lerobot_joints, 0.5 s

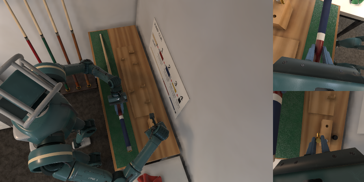R joints 67 30 -54 78 -99 93 -70, 552 -136 131, 1 37 -93, 94 32 14, 17. L joints 42 31 -46 115 73 -84 153, 394 26 95, 0 -58 -81, -100 0 0, 24. Torso joints 386. Base. Camera 325 -412 1217, 16 44 -88, 97 -25 5
{"right_j1.pos": 66.7, "right_j2.pos": 30.4, "right_j3.pos": -53.6, "right_j4.pos": 77.8, "right_j5.pos": -98.7, "right_j6.pos": 93.4, "right_j7.pos": -70.1, "right_grip.pos": 15, "left_j1.pos": 41.7, "left_j2.pos": 31.3, "left_j3.pos": -46.4, "left_j4.pos": 115.2, "left_j5.pos": 73.0, "left_j6.pos": -83.9, "left_j7.pos": 153.0, "left_grip.pos": 22, "t1.pos": 386.1, "forward.pos": 0.0, "left.pos": 0.0, "turn_left.pos": 0.0}

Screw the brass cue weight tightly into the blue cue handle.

{"right_j1.pos": 40.0, "right_j2.pos": 50.4, "right_j3.pos": -29.3, "right_j4.pos": 83.4, "right_j5.pos": -66.0, "right_j6.pos": 85.5, "right_j7.pos": -92.6, "right_grip.pos": 0, "left_j1.pos": 41.7, "left_j2.pos": 31.4, "left_j3.pos": -46.4, "left_j4.pos": 115.3, "left_j5.pos": 73.0, "left_j6.pos": -83.9, "left_j7.pos": 153.0, "left_grip.pos": 1, "t1.pos": 386.4, "forward.pos": 0.0, "left.pos": 0.0, "turn_left.pos": 0.0}
